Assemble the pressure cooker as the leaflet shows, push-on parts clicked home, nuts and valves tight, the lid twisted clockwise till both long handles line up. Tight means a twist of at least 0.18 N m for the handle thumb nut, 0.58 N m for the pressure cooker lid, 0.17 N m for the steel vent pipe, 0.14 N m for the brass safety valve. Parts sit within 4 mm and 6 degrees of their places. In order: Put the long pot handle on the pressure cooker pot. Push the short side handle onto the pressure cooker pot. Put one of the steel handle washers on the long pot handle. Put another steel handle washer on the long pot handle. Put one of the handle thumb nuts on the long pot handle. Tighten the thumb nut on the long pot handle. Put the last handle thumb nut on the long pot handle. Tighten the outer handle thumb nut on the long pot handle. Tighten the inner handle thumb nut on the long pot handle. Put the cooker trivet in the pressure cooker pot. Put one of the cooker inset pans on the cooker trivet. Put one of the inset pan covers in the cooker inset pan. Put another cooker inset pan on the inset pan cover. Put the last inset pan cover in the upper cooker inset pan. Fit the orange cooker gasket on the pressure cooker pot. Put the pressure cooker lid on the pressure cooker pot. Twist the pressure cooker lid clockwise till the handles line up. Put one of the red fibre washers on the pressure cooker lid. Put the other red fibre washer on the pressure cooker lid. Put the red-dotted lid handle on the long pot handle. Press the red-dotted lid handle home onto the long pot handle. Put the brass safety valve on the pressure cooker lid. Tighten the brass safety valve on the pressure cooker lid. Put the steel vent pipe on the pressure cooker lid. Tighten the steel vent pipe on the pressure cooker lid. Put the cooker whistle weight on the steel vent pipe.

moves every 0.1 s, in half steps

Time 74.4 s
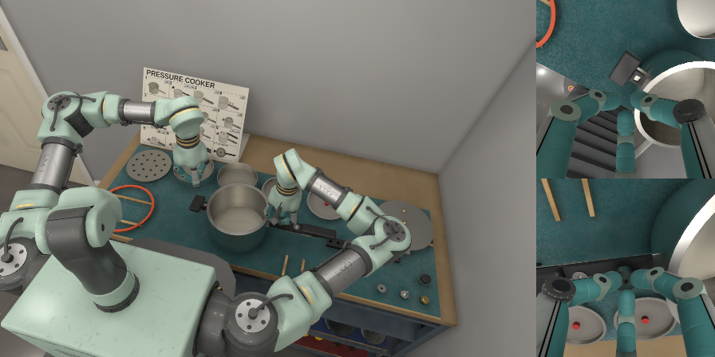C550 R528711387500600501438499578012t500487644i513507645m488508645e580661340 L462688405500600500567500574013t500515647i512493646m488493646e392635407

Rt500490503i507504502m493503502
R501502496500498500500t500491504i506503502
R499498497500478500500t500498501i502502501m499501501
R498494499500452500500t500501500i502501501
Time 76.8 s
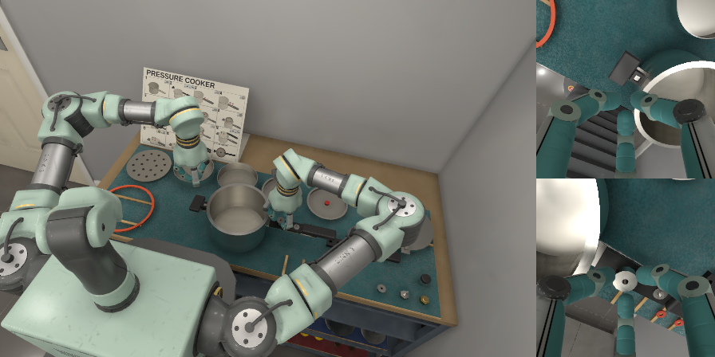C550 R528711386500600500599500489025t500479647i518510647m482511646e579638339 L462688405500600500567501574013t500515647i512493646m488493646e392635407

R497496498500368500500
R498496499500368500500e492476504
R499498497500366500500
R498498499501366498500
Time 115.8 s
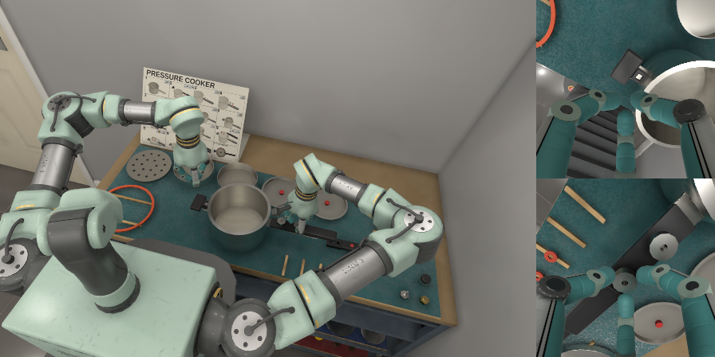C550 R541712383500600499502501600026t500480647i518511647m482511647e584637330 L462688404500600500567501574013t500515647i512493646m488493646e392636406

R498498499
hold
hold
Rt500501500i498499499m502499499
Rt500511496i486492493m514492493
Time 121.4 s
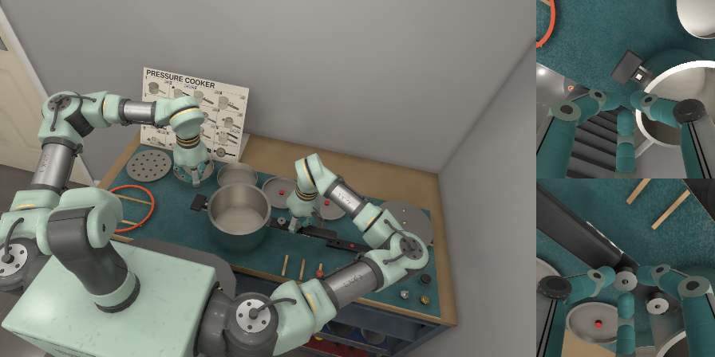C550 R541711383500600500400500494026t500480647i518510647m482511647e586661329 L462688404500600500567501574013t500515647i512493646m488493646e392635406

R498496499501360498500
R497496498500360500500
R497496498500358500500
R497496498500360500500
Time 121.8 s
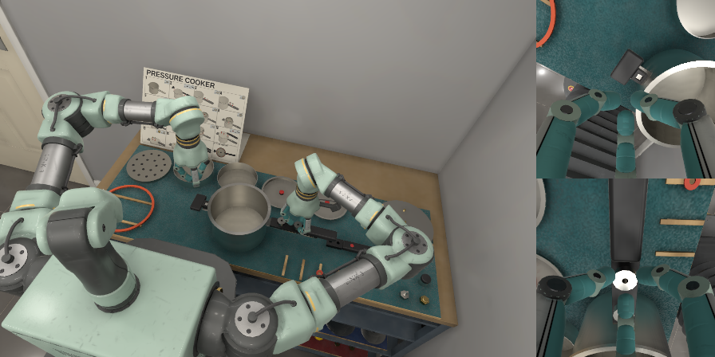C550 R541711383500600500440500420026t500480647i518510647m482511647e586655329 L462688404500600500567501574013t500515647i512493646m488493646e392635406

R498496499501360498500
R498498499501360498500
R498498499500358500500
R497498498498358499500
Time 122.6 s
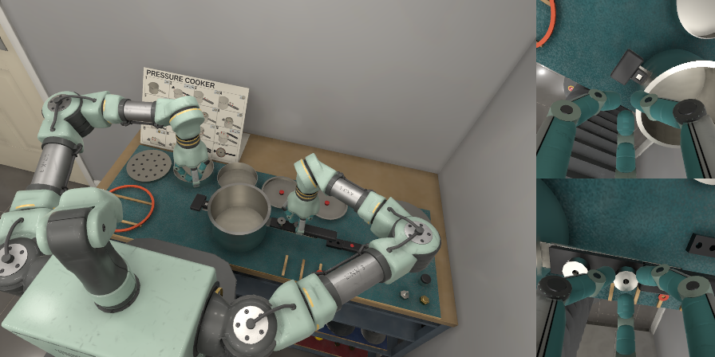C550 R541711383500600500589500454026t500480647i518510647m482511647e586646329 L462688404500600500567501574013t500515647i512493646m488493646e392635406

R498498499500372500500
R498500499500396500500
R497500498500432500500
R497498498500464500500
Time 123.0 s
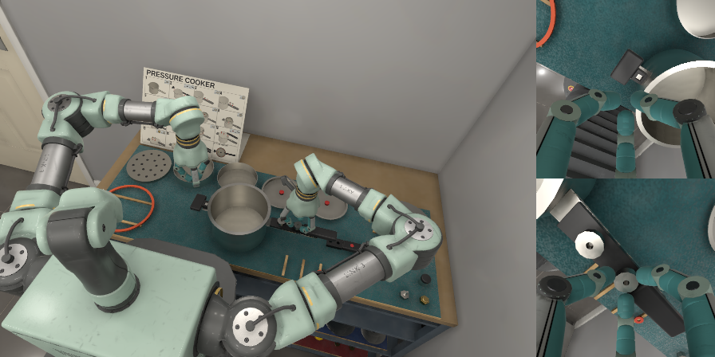C550 R541712383500600500599500512026t500480647i518510647m482511647e585643329 L462688404500600500567501574013t500515647i512493646m488493646e392635406

hold
hold
R498498499
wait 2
Rt500505500i496498500m504498500
Rt500506497i494496497m506496497
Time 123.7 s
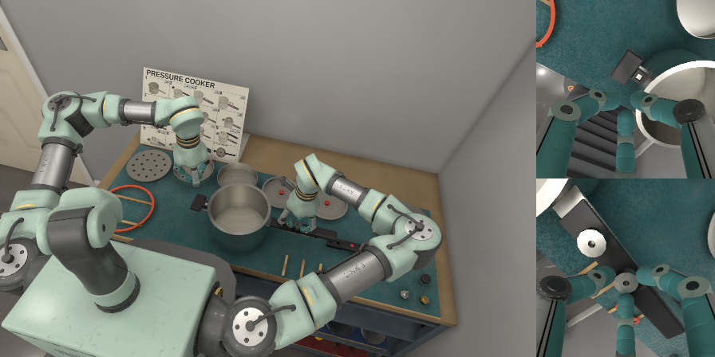C550 R541712383500600500599500515024t500481647i517510647m483510647e585643329 L462688404500600500567501574013t500515647i512493646m488493646e392635406

Rt500518491i479488487m521487487
Rt500513493i484491490m517490490
R498498499500504500500t500506498i490495495m511494495
R497498498500524500500t500505498i489494495m512494494
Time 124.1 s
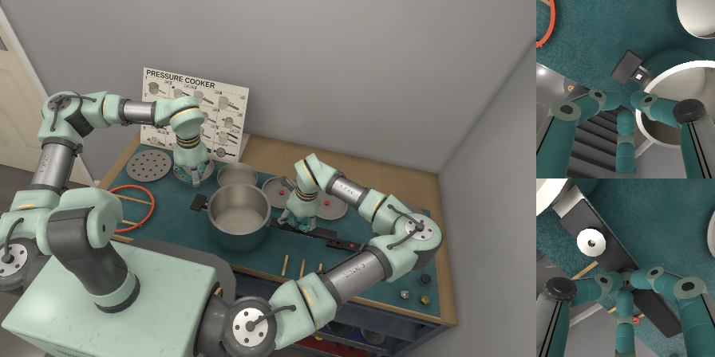C550 R541712383500600500599500514012t500488644i513507644m487507645e585643329 L462688404500600500567501574013t500515647i512493646m488493646e392635406

R497498498500550500500t500506497i488494494m513493493
R498500499500584500500t500507496i487493492m514492492
R498500499500610500500t500508496i486493492
R498500499500626500500i485492491m515491491
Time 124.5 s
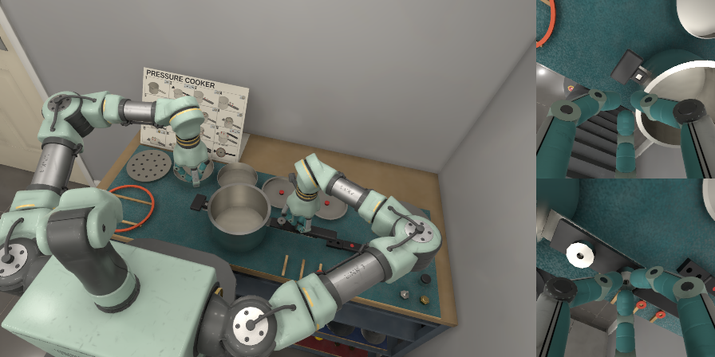C550 R541711383500600500596500471012t500488644i513506645m487507645e586645329 L462688404500600500567501574013t500515647i512493646m488493646e392635406

R497500498500632500500t500510495i483492490m516491490
R497500498500634500500t500511494i482491489m517490489e499518504
R497500498500634500500m518490488 Le499508502
R498498499500632500500t500512493i481490487m519489487
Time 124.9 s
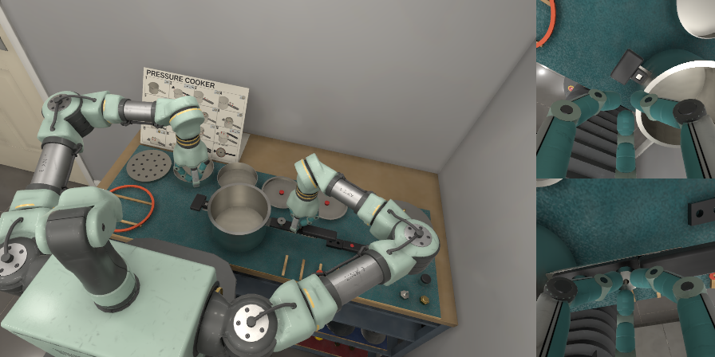C550 R541711383500600500544500410012t500488644i513506645m487507645e586649329 L462688405500600500567500574013t500515647i512493646m488493646e392635407

R498500499500632500500t500513493i480490487m520489487
R498498499500632500500t500514492i479489486m521488486
R497498498500634500500i478489485m522488485
R497498498500634500500
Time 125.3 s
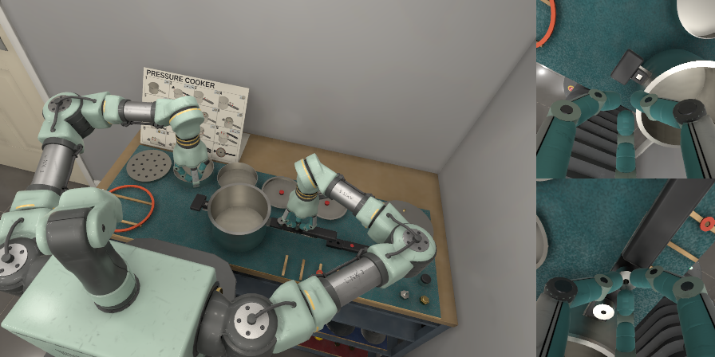C550 R541711383500600500465500406012t500488644i513506645m488507645e586653329 L462688404500600500567501574013t500515647i512493646m488493646e392636407

R498498499500632500500t500512493i481491488m519490487
R498498499500632500500t500513493i479490487m520489487
R498498499500628500500t500512494i481491489m518490488
R497498498500612500500t500513493i480490487m519489487
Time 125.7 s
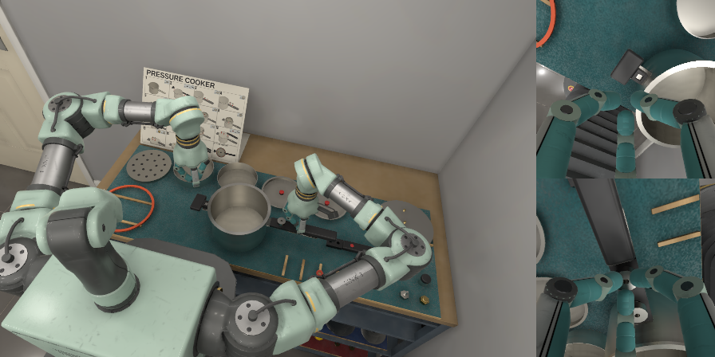C550 R541712383501600500408501461012t500488644i514506645m488507645e586658329 L462688404500600500567501574013t500515647i512493646m488493646e392636407

R497498498500586500500t500511494i482492489m517490489
R498498499500552500500t500512493i480491488m518489488
hold
hold
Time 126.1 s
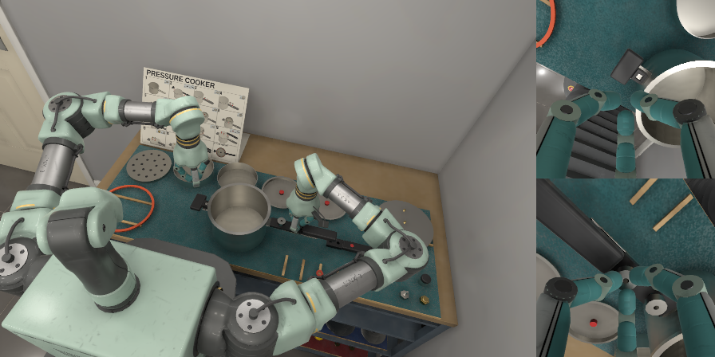C550 R541711383501600500400501499012t500488645i515504645m489508645e585660330 L462688404500600500567501574013t500515647i512493646m488493646e392636407

Ri480493488m516489488
hold
Rt500511494i481493489m515490489
hold
Rt500509495i483494491m513491491
Rt500501498i492499496m504496496
Rt500492501i502505500m494502500
Rt500489502i506507501m491504501
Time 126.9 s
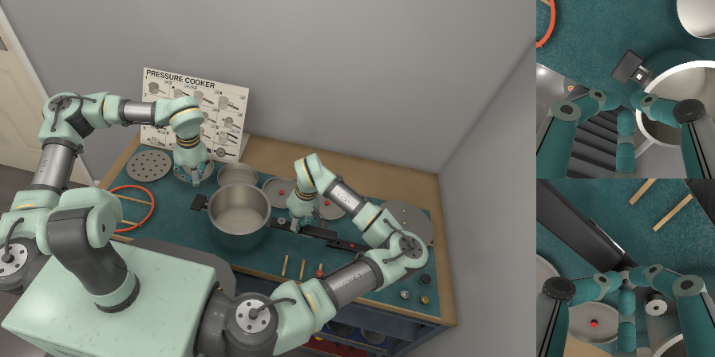C550 R541712383501600499400501499013t500486644i514504644m488508644e585660330 L462688404500600500567501574013t500515647i512493646m488493646e392636407

R498498499t500489503i507509502m490504502
Rt500494502i505505502m494503502
R497490498500496500500t500499501i502502501 L498504499
R497476498500490500500 L498516499500502500500
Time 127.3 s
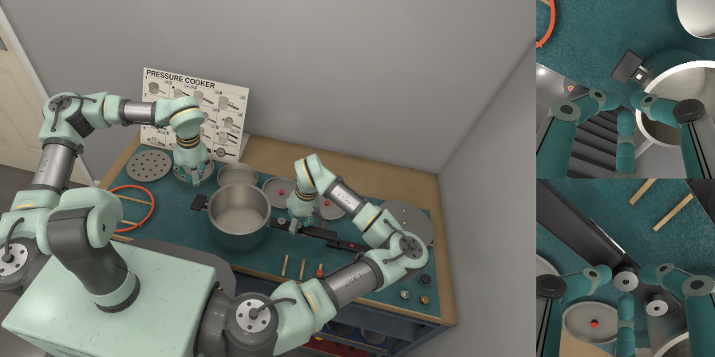C550 R541712383500600500400500499032t500476647i521512647m480512647e585660330 L462688405500600500567500574013t500515647i512493646m488493646e392636407

R497470498500472500500 L498538499500504500500
R498476496500446500500 L498562499501506498500
R498486496500424500500 L498578499501506498500
R498492499500412500500 L497582501500506500500
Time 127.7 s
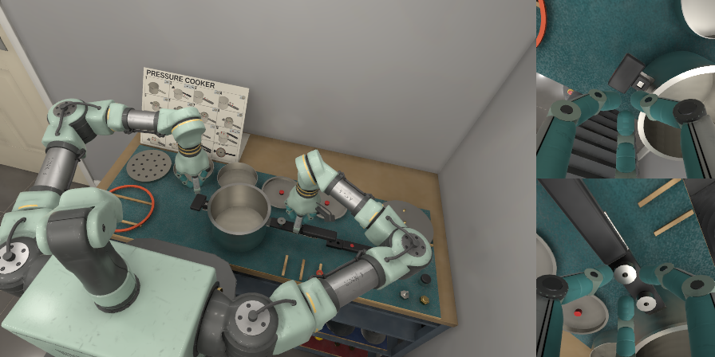C550 R541708383500600500404500472032t500477647i521512647m479512647e586656329 L462698405500600500570500572013t500515647i512493646m488493646e392643408

R498492499500410500500 L497570501500506500500
R498492499500410500500 L498554499
R498496496500422500500 L498536496
R497506498500444500500 L497524498
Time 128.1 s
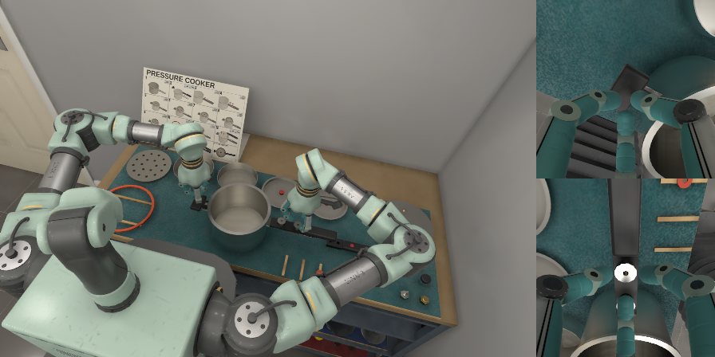C550 R541707383500600500433500426032t500477647i521512647m479512647e586653329 L463709405500600500572500570013t500515647i512493646m488493646e392650408

R497510498500468500500 L497518498
L498516499
L498516499
L498516499
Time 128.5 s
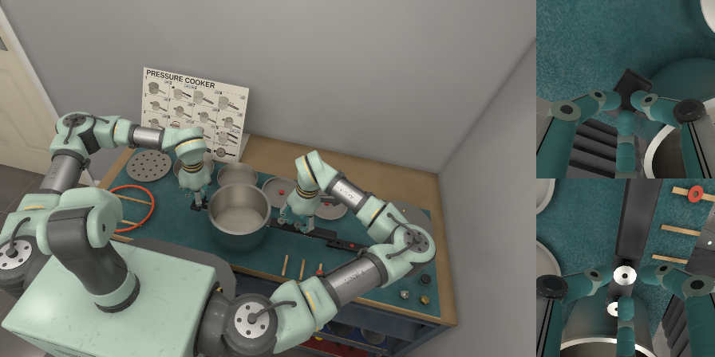C550 R541709383500600500444500417032t500477647i521512647m479512647e586653329 L462713405500600500572500570013t500515647i512493646m488493646e392652408

L498512499
hold
hold
Li501500501
hold
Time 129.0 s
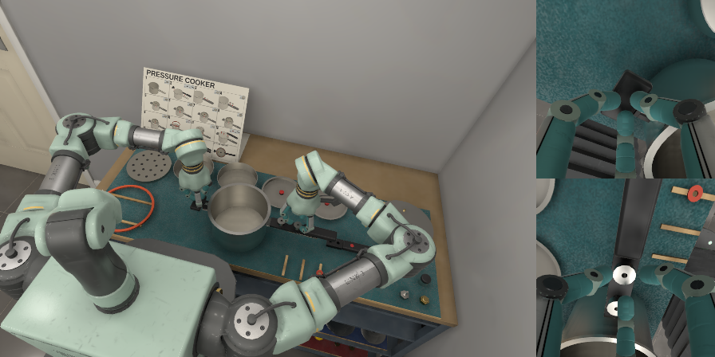C550 R541709382500600500444500417032t500477647i521512647m479512647e586653329 L463713405500600500572500570013t500514646i512492646m488493646e392652408

hold
R498506499500498500500 Lt500501501
R500516500502496501500
R500522500
R500518500 Li502501501m499500501
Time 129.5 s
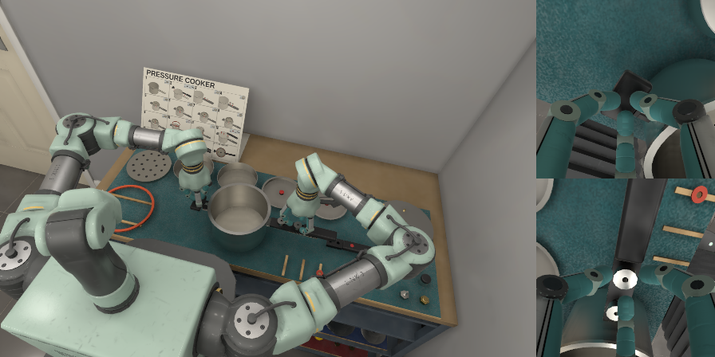C550 R541711383500600500445500417032t500477647i521512647m479512647e586655329 L463713405500600500572500570012t500514646i512492646m488493646e392652408

R498510499
Lt500502501
hold
Ri500500501
hold
Rt500505500i498499501m504498500
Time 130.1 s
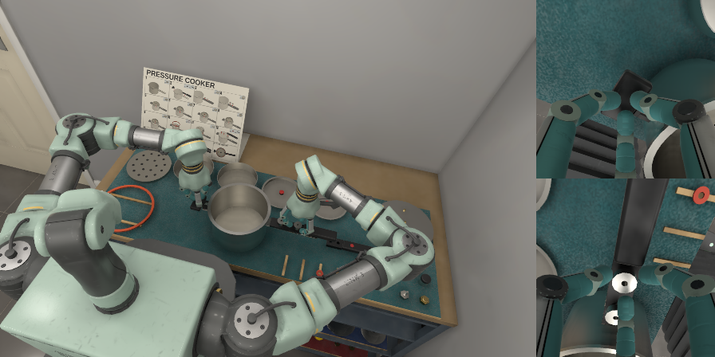C550 R541712382500600500445500417031t500477647i520512646m479512647e586655329 L463713405500600500571500570012t500514646i512493646m488493646e392652408

Rt500506500i497498501m505497500 Lt500502501
Rt500506500
R497502501500500500500t500501499i496498500m505497499 Li503501501
Ri496498500m501499500
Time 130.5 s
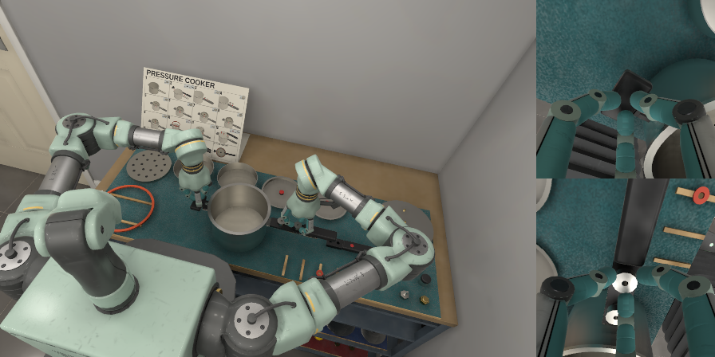C550 R541712383500600500445500417023t500481648i517510646m483510647e586655329 L463713405500600500571500570012t500514646i512493646m488493646e392652408

Ri496498500
Rt500502499i499500499m502499499 Lt500503501
Rt500517492i482490489m520489488
R498500499t500530482i467481473m536480471
Rt500531480i465479470m537479468
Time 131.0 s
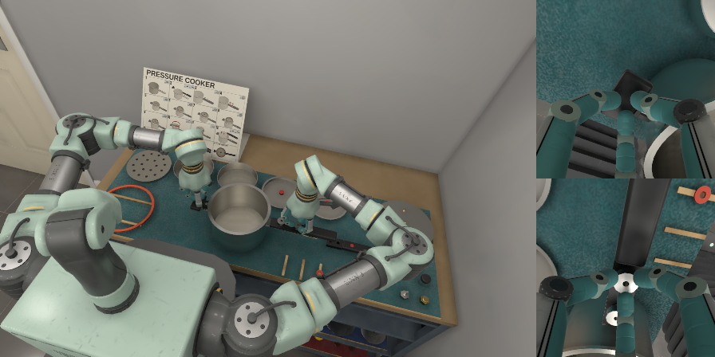C550 R541712383500600500445500417012t500487644i513508644m488506644e586655329 L463713405500600500571500570012t500514646i512493646m488493646e392652408

R499502497500504500500t500523485i470482476m531483475 Lm498499502
R500504500500522500500t500522485i469483475m531484474
R500504500500544500500t500523485i469482474m532483473 Li503500502
R501504498500560500500t500524484i468482473m533483472
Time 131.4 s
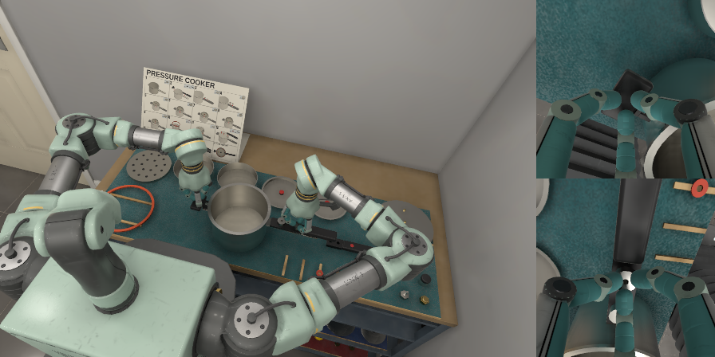C550 R541712383500600501436500423011t500488644i513507644m488505644e586656329 L463713405500600500571500570012t500515646i512493646m488494647e392652408

R501504498500566500500i467482472m533482471
R501504498500568500500t500525483i466481471m534482470
R501504498500568500500t500526482i465481469m534481468 Li504499501m497498501
R501504498500570500500
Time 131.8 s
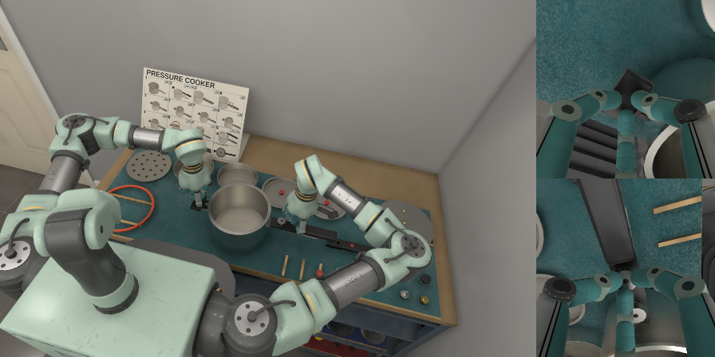C550 R541712383500600501412500453011t500488644i514506645m489506645e586658329 L462713405500600500572500570012t500515647i512494647m488494647e392652408

R501504498500570500500t500527480i463481467m535481466 Lm497497501
R501504496499570502500t500528480i462481466m535480465 Lt500502502i504499502
R501504496499564502500t500529479i461481464m535479464 Lt500502502
R501504496500546500500t500529478i459481463m534478463 Li504499502m497498502
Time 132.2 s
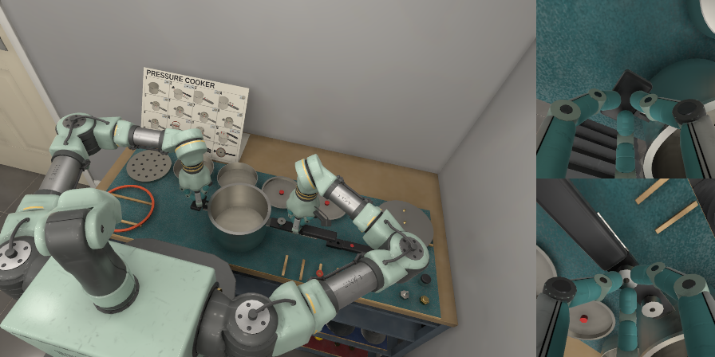C550 R541712383500600501400500492012t500488644i517504645m492508645e586661329 L463713405500600500572500570013t500514647i512493646m488492646e392652408

Rt500530478i458481462m534477462
Rt500530477i457481460m534476460
R499506494500504500500
hold
Ri457481460 Lt500503501
Rt500522485i465485473m527481474
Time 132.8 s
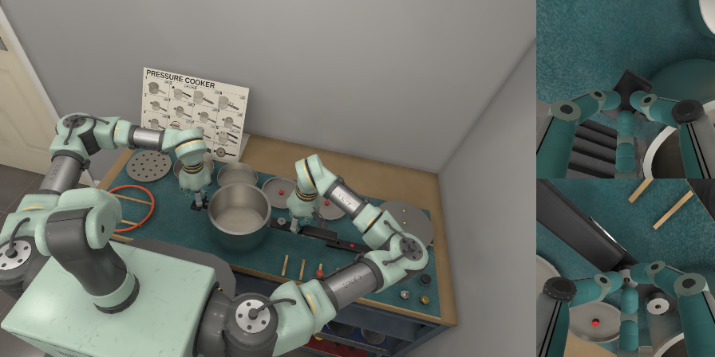C550 R541712383500600501400500501013t500488644i518503645m492509645e586661329 L463713405501600500572499570013t500514647i513493647m487492647e392652408

Rt500504497i485495492m507492493
Rt500491502i502505500m490502501 Lt500503501
Rt500488503i504507502m487503502
R499504497t500487505i506508503m486504503
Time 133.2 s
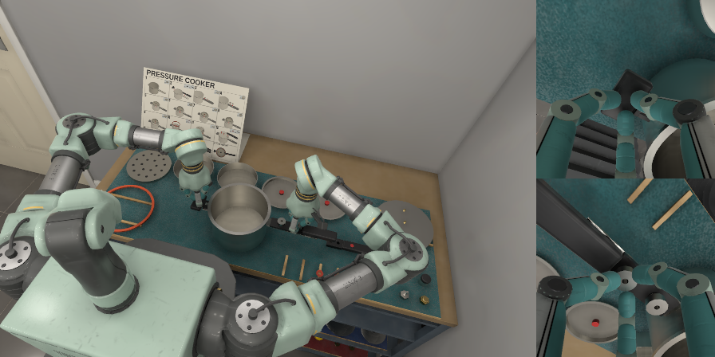C550 R541712383500600501400500502022t500483644i519508646m484510645e586661329 L463713405500600500572500570013t500514647i513493647m487493647e392652408

Rt500486505i505508503m492503502 L497510498
Rt500491503i501504501m498501501
R500500500i499501500
R500488500500498500500
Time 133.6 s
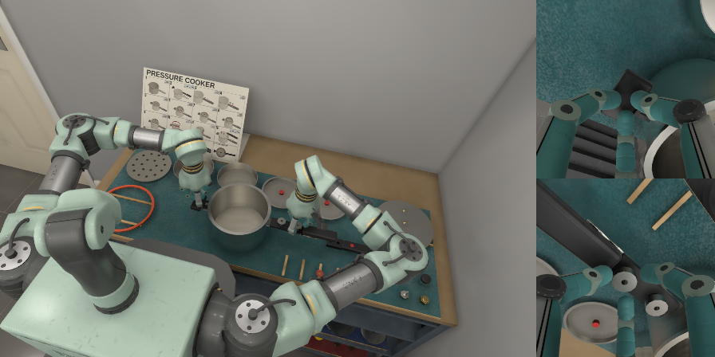C550 R541712383500600501400500502033t500476646i521512647m479512647e586661329 L463713405500600500572500570013t500515647i513493647m487493647e392652408

R498476499500492500500t500493502 Li504498502
R493476500500464500500
R486482503500432500500t500503499
R481492504498406499500t500506499
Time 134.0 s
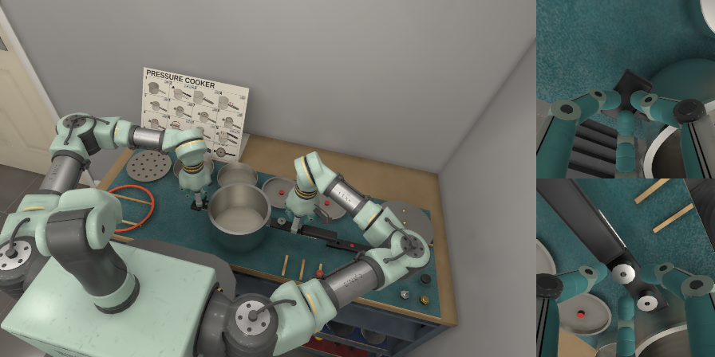C550 R540709383500600501403500476035t500472648i521512647m479512647e585659330 L463713405500600500571500570013t500514647i513493647m488493647e392652408

R479496505498394499500t500506499
R478498504500390500500
R478498504500388500500
R478496504501388498500 Li503497502
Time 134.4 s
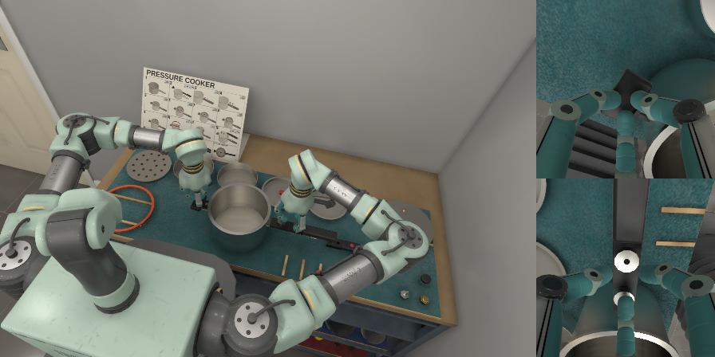C550 R536709384500600500439500420032t500476647i521512647m479512647e584655333 L463713405500600500571500570013t500514647i513493647m488493647e392652408

R478496504501388498500
R478496504500388500500 Lm497498502
R478498504500388500500
R478498504500388500500
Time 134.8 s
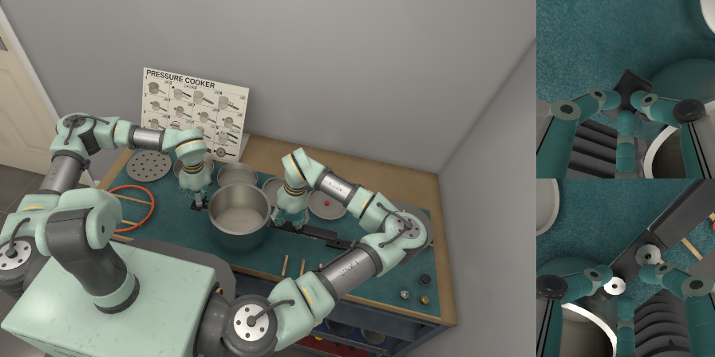C550 R533709385500600500504500400032t500476647i521512647m479512647e583650335 L463713405500600500572500570013t500514647i513493647m488493647e392652408

R479498505500388500500
R479496505500394500500
R479496505500402500500
R483498503500424500500
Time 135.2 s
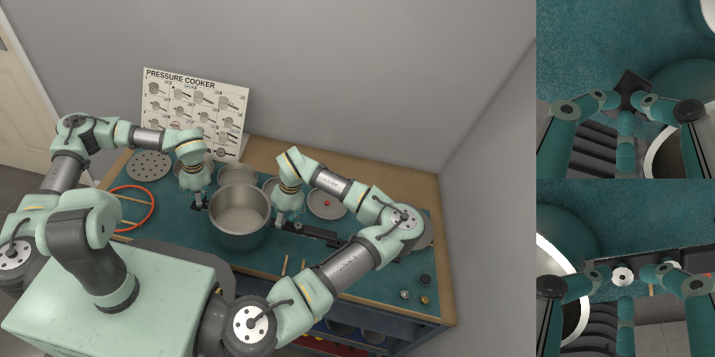C550 R529709386500600500563500423032t500476647i521512647m479512647e581647338 L463713405500600500572500570013t500514647i513493647m487493647e392652408

R489498502500446500500 Lt500503502
R494498501500472500500
hold
R498498499
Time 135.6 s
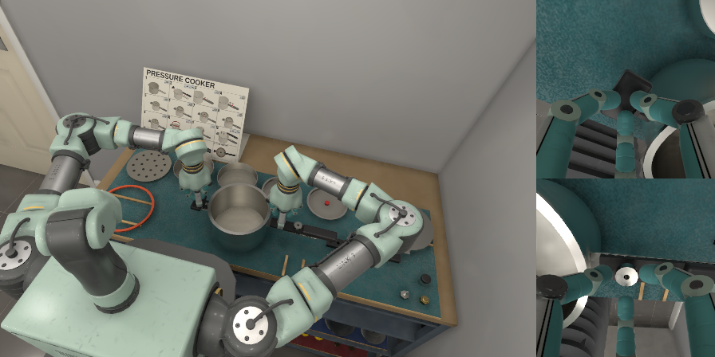C550 R528709386500600500576500435032t500476647i521512647m479512647e580645339 L463713405500600500572500570013t500514647i513493647m488492647e392652408

Lt500504501
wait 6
R499508497 Li503496501
R501518496500502500500 Lm496498501
R501524496
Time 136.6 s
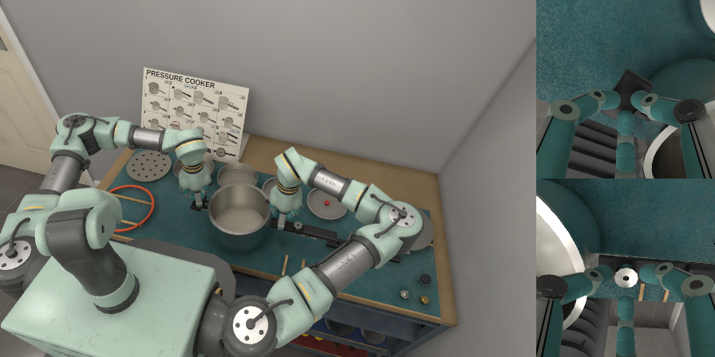C550 R529710386500600500576500435032t500476647i521512647m479512647e580646339 L463713405500600500572500570014t500515647i513492646m488493647e392652408

R499520497 Li503497502
R498512499
Lt500501501i501499501m498500501
Lt500496499i495503498m505503498
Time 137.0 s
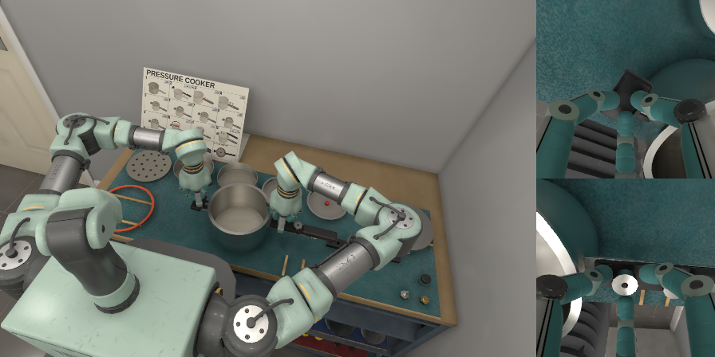C550 R529713386500600500575500434032t500476647i521512647m479512647e580648339 L463713405500600500572499570014t500515646i513492646m487492646e392652408

Lt500492497i490506495m510506495
Lt500491496i489507494m511507494
Rt500505500i495497500m504497500 Lt500502501i503499502m496498502
Rt500506500m505497500 Lt500506503
